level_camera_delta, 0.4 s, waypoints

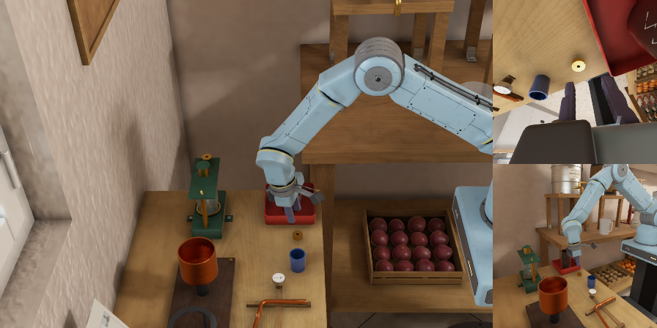R 45 1144 1212, 17 98 -6, 36 0 93, 37. Camera 1224, -4 62 78, 100 6 0

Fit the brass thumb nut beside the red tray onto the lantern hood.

R517524484500467501500
